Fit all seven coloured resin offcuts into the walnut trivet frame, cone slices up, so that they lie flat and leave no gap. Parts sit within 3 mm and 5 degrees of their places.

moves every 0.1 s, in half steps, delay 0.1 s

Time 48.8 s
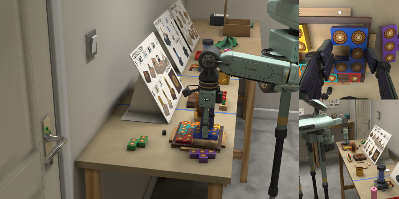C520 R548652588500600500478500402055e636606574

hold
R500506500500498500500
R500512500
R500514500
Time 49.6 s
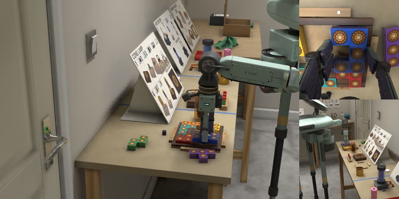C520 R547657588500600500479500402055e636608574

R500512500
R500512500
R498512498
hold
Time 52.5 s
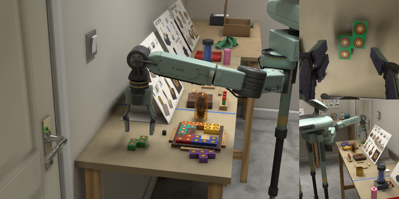C520 R491652589501600500401501517073e580609585

hold
hold
hold
R500514500
R502528500
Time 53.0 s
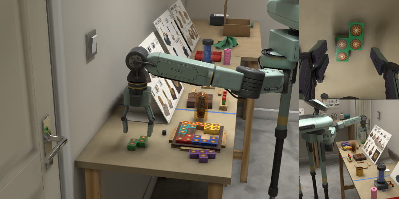C520 R490653589500600500402500519073e579610585

R502536500
R500532500
R500522500
R500512500500500500472
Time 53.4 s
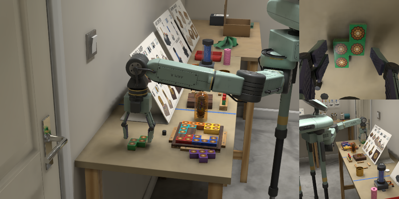C520 R490659589500600500402500519073e579613584

R500506500
hold
hold
hold
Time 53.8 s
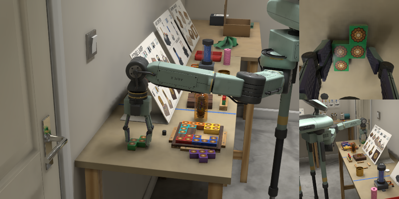C520 R490661589500600500402500519057e579614584

hold
R500496500
R502482500
R510464500
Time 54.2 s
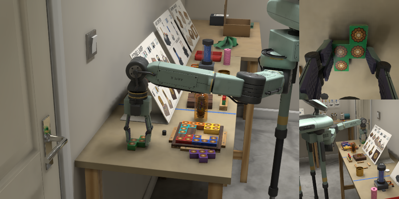C520 R490661589500600500402500519055e579614584

R538450505
R570444510
R596456513
R612476516502502498500
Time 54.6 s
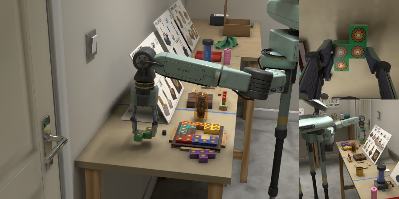C520 R498652590499600499402499519055e586609581

R619490518
R625496520502502498500
R621500518502502498500e616474490
R621502518e618474498
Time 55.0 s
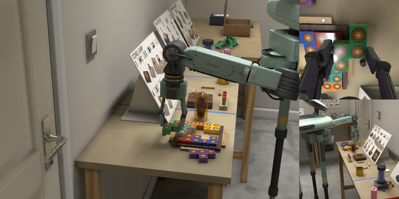C520 R523648594499600499402499520055e609607574

R617504518502502498500e608492501
R604510517502502498500
R574518512
R544522507
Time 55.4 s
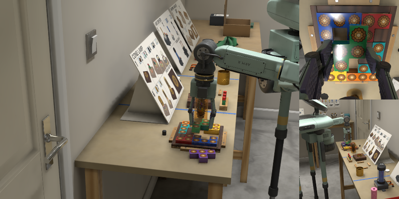C520 R547649598499600500402499521055e633605574

R518516503
R506508500
hold
hold
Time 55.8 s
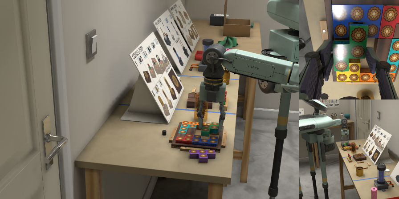C520 R553652599500600500402500521055e639607574

R500506500
R502512500
R502514500
R500516500
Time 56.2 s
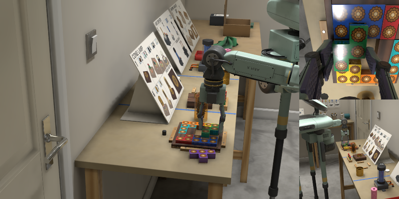C520 R553654599500600500402500521055e639608574

R500520500
R500524500
R500520500
R500514500
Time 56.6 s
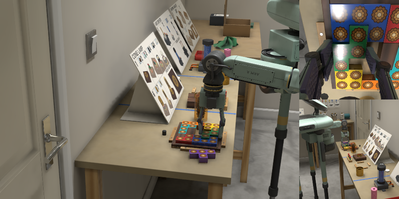C520 R553659598500600500402500521055e639610574

hold
hold
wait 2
R500502500500500500510
R500502500500500500508
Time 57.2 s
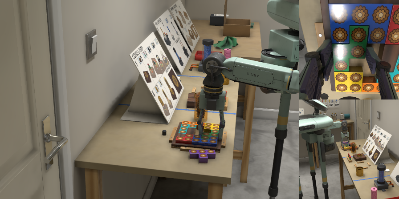C520 R553660599500600500402500521055e639611574

hold
hold
R500492498
R500478498
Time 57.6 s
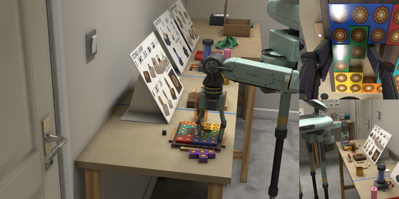C520 R553660599500600500402500521063e639611574

R495466484500498500500
R485460460500492500500
R476468431500486500538
R469484409500482500500
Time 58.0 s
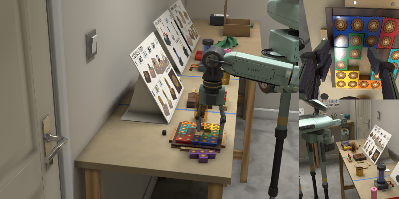C520 R551653593500600500402500517063e638608574

R465496401500480500500
R465504407498482500500
R472510425498486500500
R482514451498490500500
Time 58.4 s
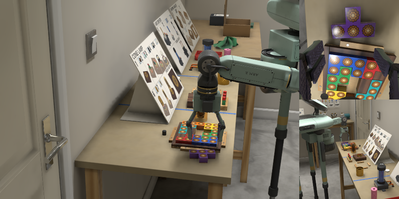C520 R544652573500600501400500504088e633608573

R491512474
hold
hold
hold
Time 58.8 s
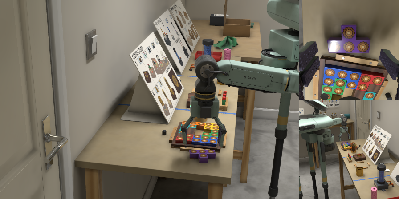C520 R542654568500600500400500501101e631609573

hold
R500514500500498500500
R502526500
R502530500
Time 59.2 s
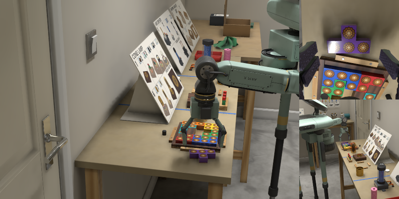C520 R542656568500600500400500500101e631610573

R500526500
R500520502
R500514500500500500472
R500506500
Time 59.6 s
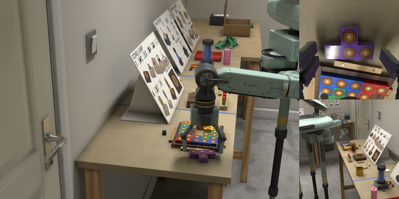C520 R543661568500600500400500500101e632612572

hold
hold
hold
hold
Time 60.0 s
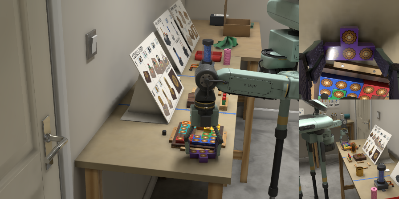C520 R543661568500600500400500500083e632613572

R500498500
R500482500
R500464504500494502500
R501450522500478500500
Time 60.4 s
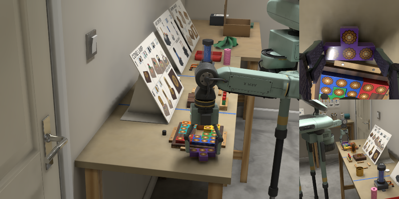C520 R543659568500600500400500500083e632612572

R503448540500460500500
R500458552500448500500
R502474558500442500500
R502488560500440500500
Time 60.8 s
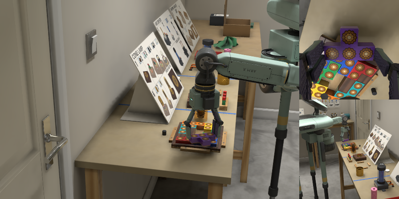C520 R543650577500600499405500469083e632605574

R502496560502440500500e504466512
R504498560502438500500
R504500558502440500500e498484506
R502500560502440500500e492500500
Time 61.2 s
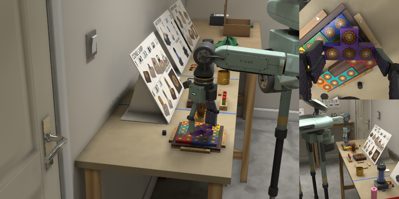C520 R544648590500600499428500431083e632597577

R502502558502440500500e490496502
R502504556500442500500e486504498
R502508550500448500500e486506496
R501516538500462500500e490502498
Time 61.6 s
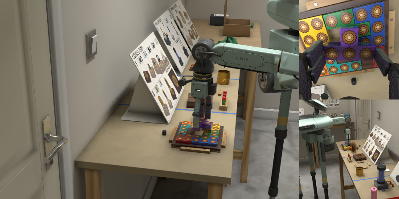C520 R544649602500600500463499407083e631597577

R501522524502476500500
R500516510502488500500
R500506502
hold
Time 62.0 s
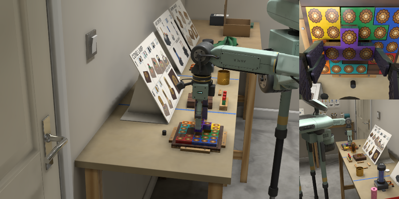C520 R544653607500600500479500402083e629597576

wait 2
R500504500
R500510500
R500514500
R500516500
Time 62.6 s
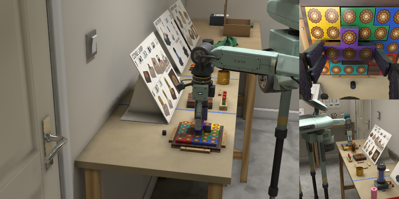C520 R544654607500600500479500402083e629598576

R500516500
R500514502
R500512502
R500510500
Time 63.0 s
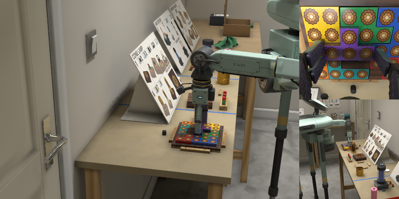C520 R544657607500600500479500402083e629599576

hold
hold
hold
hold
R500500500500498500510
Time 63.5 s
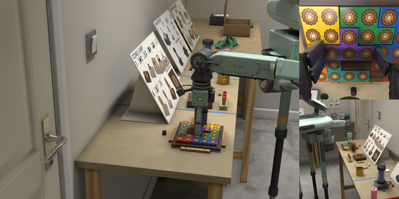C520 R544658607500600500479500402083e629600576

R500500500500498500508
hold
hold
R500498500500500500529
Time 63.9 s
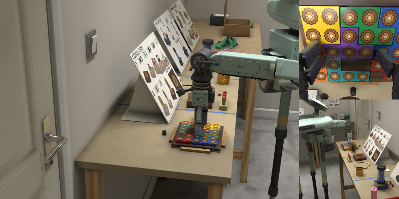C520 R544658607500600500479500402091e629600576

R500482500
R496458500
R480430499
R460408501e454478509
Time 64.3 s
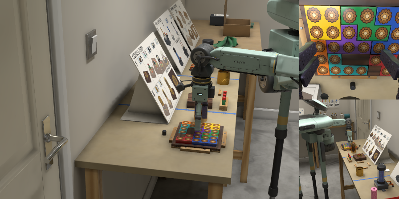C520 R543652607500600500479500402107e629598576

R444402502e432488506
R440410502e428482512
R450428500
R466454501
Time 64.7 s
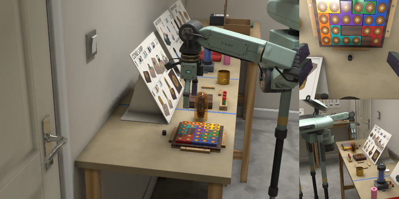C520 R532632607500600501479501402120e617594578

R482478499
R494494500
hold
R500500500
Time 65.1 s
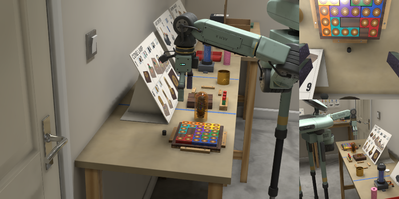C520 R529628607500600500479500402120e612591580

hold
hold
hold
hold
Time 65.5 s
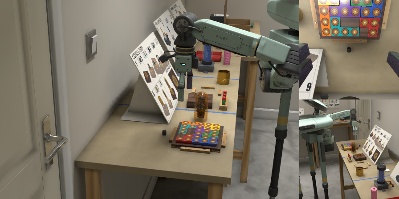C520 R529628607500600500479500402120e612591580

hold
hold
hold
hold
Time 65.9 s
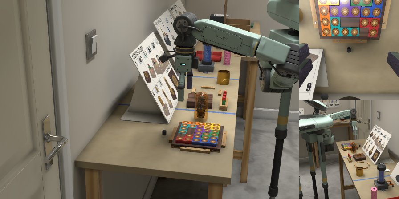C520 R529628607500600500479500402120e612591580

done
